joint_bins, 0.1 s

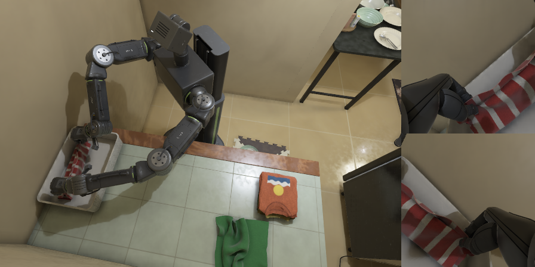R joints 116 -4 -128 79 74 -81 120, 616 -14 957, 25 -19 -95, 77 -56 31, 0, tips 14 32 104, 18 43 106, 2 43 104, -10 38 102, -23 40 92. L joints 87 29 -85 50 109 -39 -29, 745 149 957, 25 -20 -95, -73 60 -32, 0, tips 15 -30 105, 18 -42 105, 4 -40 105, -11 -38 102, -23 -40 92. Torso joints 645. Base. Camera 406 658 1909, -27 -38 -89, -83 55 2

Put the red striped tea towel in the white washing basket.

127 127 129 128 129 128 128 0 128 128 128 128 128 128 128 128 128 128 128 128 128 128 128 129 130 126 130 127 128 132 0 128 128 128 128 128 128 128 128 128 128 128 128 128 128 128 128 128 128 128
